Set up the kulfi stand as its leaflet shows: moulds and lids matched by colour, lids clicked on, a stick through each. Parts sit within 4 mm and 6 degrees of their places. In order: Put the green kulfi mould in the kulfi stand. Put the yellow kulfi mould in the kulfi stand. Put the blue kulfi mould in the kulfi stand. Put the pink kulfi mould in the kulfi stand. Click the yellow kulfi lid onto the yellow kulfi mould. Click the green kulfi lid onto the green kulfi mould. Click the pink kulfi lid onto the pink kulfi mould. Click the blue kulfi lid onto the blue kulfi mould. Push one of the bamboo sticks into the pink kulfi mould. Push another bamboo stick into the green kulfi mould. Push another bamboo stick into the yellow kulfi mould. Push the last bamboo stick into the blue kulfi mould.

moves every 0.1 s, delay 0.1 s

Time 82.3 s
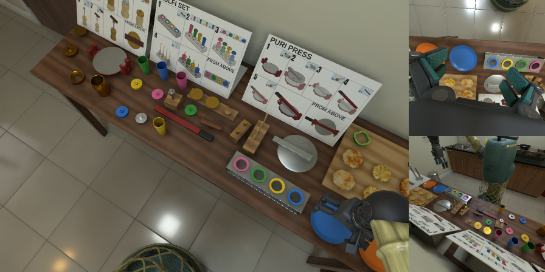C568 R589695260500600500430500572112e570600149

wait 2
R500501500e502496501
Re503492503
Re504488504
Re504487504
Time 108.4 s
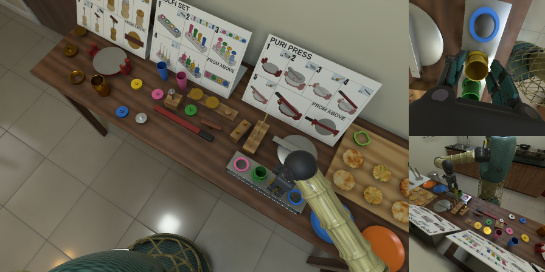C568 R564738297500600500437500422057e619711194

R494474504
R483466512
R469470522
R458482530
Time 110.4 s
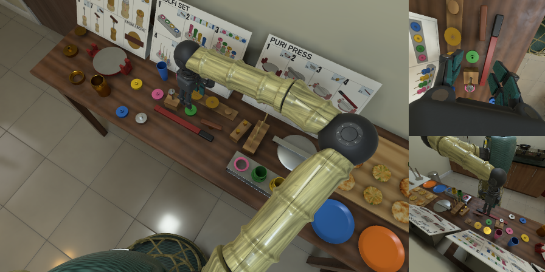C568 R486719379500600499437499422064e576638299

R462498554e451503538
R461498554e449506536
R461498555e447509534
R462501553e446511531
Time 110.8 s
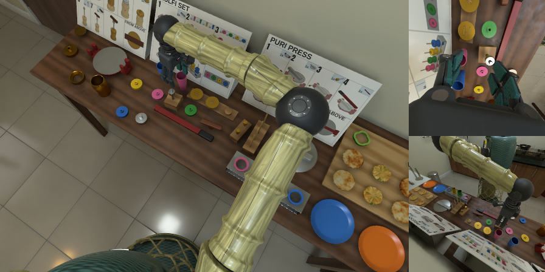C568 R469718402500600499437499422064e554639316

R464504550e447514528
R471512541
R480519530
R490520517
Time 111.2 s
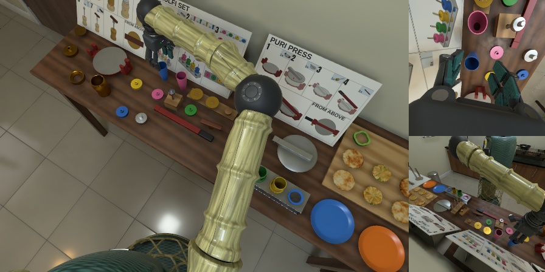C568 R456720420500600499437499422064e531645329

R496516507
R499509502
hold
hold
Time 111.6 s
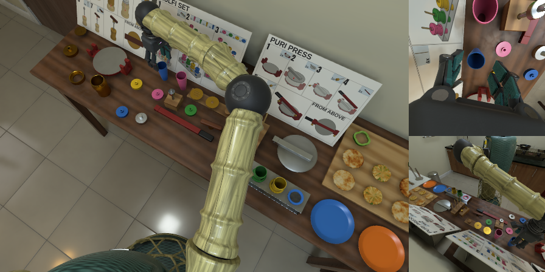C568 R453727424500600500437500422064e526649332

R501500500
R502500500
hold
hold
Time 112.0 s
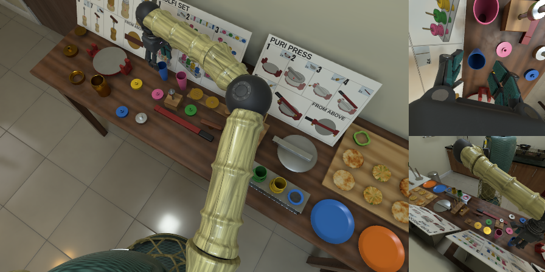C568 R454727424500600500437500422064e526649332

hold
R500507500
R501516500e502509502
R501523500e503514503
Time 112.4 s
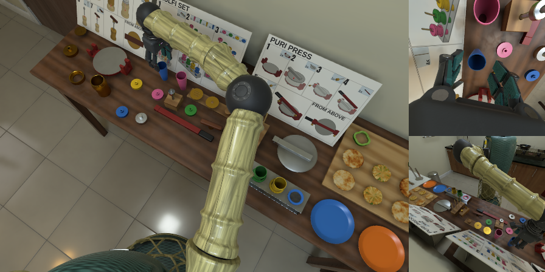C568 R454729424500600500437500422064e527649332

R501525500
R500519499
R499511499
R499505499
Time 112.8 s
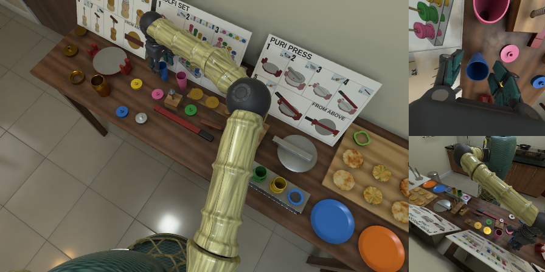C568 R454738425500600500437500422064e527654333

hold
R500500500
R500499500500500500472
hold
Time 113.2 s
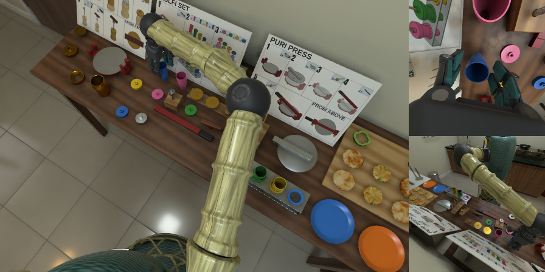C568 R454739424500600500437500422064e527654333

hold
hold
hold
hold
R500490500500500500495
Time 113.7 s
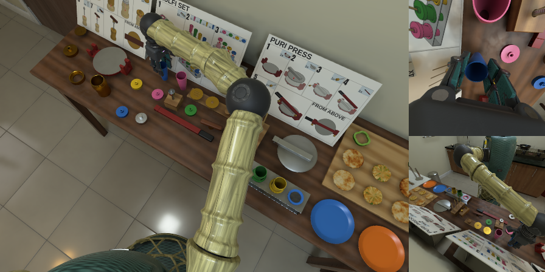C568 R454739424500600500437500422040e527654333

R500478500
R499460500e501484495
R499447499e500479494
R501439498e501474491
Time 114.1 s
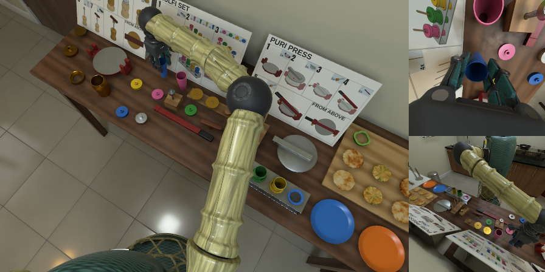C568 R454730425500600500437500422039e527650332

R505438494e504472489
R514446481e519471483
R524459466e536473476
R533478455e549479471
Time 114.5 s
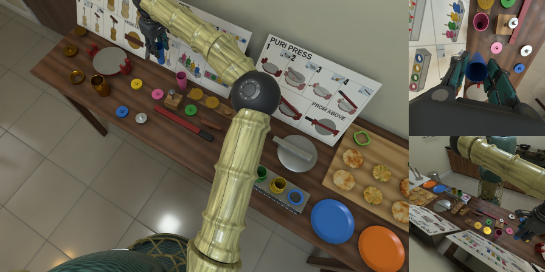C568 R457704421500600501437501422039e531638327

R537494449e555487469
R538503447e556493467
R539504447e554496465
R540504446e553500463
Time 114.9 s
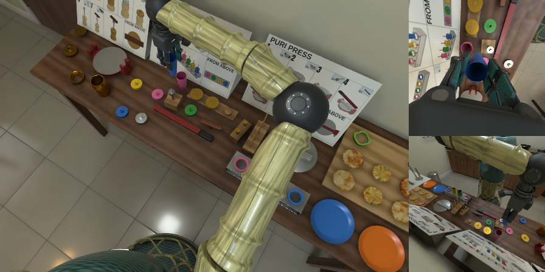C568 R471699400500600501437501422039e554631313

R540504446e552503461
R541504447e549505460
R541504447e548508457
R541505448e546512456
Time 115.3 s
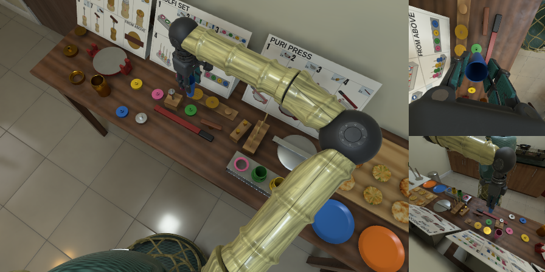C568 R489701377500600501437501422039e576632296

R543505449e545517454
R544504450e544520451
R544505450e541524449
R545505451e539529447
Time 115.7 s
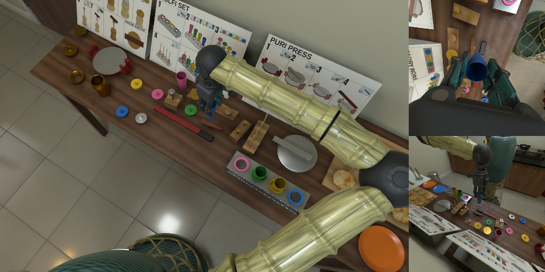C568 R507703355499600501437501422039e596638275

R546505452e537534445
R547504453e534540444
R548505454
R548505455
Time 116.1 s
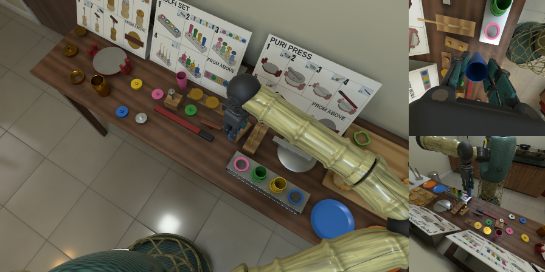C568 R526704334499600501437500422039e613653250

R549505456
R550504456
R550504457
R550505457
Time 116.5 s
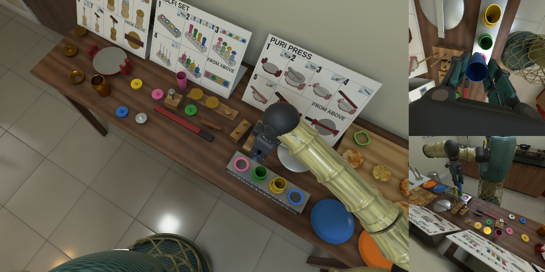C568 R547706315499600501437500422039e622678225

R548505459
R537505468e496538461
R525505478499500498500e497513469
R518505483e498504472
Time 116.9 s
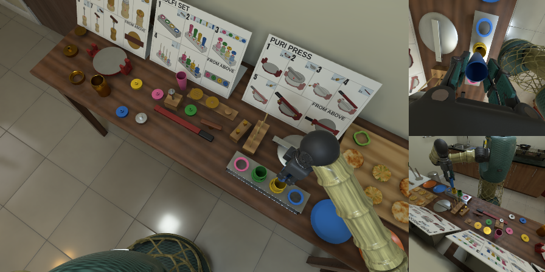C568 R565708299498600501437500422039e621703204

R516504484e497502473
R517506484e496503471
R518515484e494504468
R517521485e494502464
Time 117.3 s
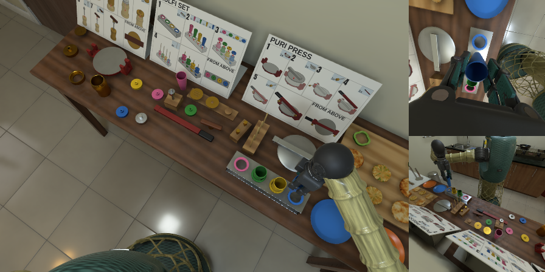C568 R575711291500600500437500422039e620704192

R511519491e495498476
R503512497e498496488
R499505500
hold
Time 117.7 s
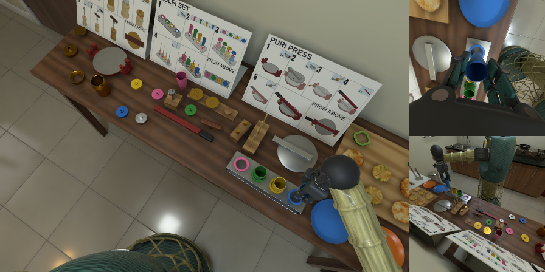C568 R580719287500600500437500422039e618704182

hold
hold
hold
hold
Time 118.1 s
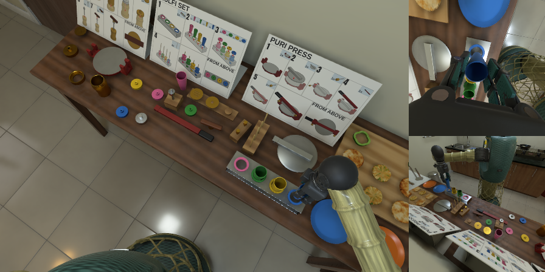C568 R579719286500600500437500422039e618704181

hold
R500508500e499495495
R502518500e498491489
R502527499e497494486
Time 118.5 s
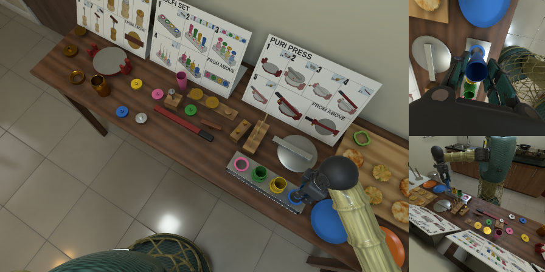C568 R580720287500600500437500422039e618703181

R501532499
R499531500
R500525499
R500517499
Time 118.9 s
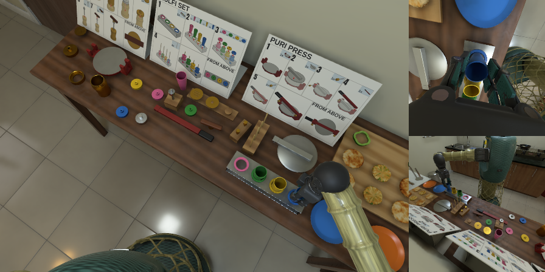C568 R580733287500600500437500422039e617702176

R499510499
R499504500
hold
hold
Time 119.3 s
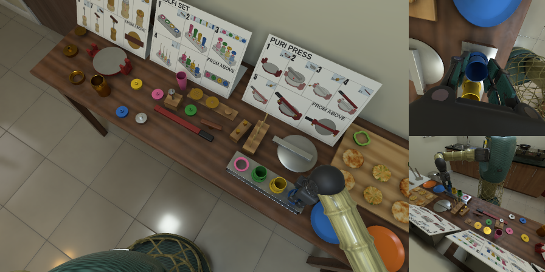C568 R580738286500600500437500422039e616702174

R500500500500500500514
hold
hold
hold
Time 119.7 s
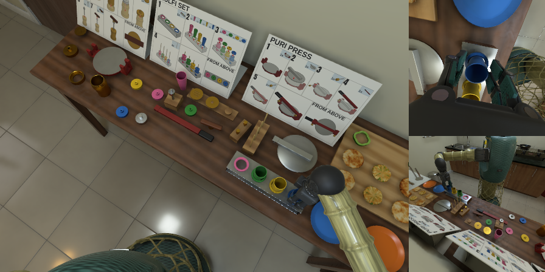C568 R581739286500600500437500422054e616702174

R499494500500500500511
R499485500
R493474504
R482466511
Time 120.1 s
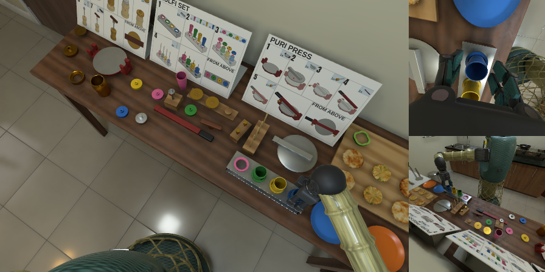C568 R581736286500600500437500422064e616702174

R468470521
R455482530499499500500
R448492536
R445496537500499500500
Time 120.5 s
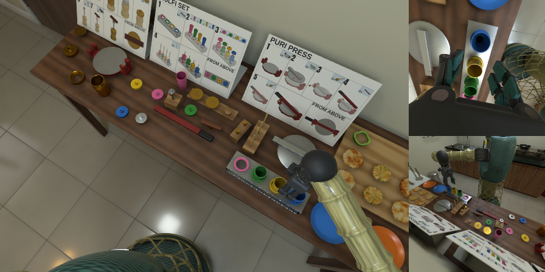C568 R568724295500600500437500422064e621696191

R445497537
R445497537500498501500
R445498538
R446498540
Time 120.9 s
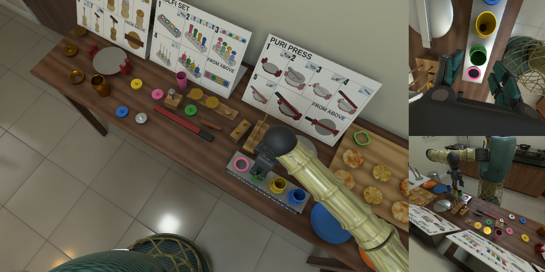C568 R548723309501600500438500421064e622684222

R447497542501499501500
R450497544501498501500
R453498546e474479566
R455498549501499501500e470483564
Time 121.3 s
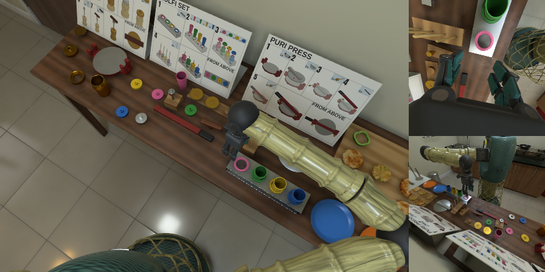C568 R523721329501600500440500420064e615671253

R458498551501498501500e468486560
R460497553e465487557
R463498555e463488553
R465498557501499500500e463492549
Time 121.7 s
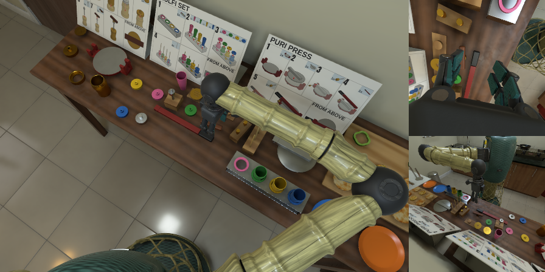C568 R507720348500600499442500419064e601664280

R469497558e463495545
R471498558501499501500e461495542
R472498559501499501500e459495540
R472498560501499500500e456496539
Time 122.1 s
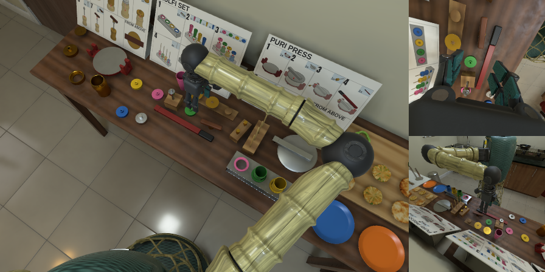C568 R492719375500600499443499418064e585661300

R472500560502499500500e455499537
R474503557502499500500e455501534
R478509548e461506528
R484518536e471511521
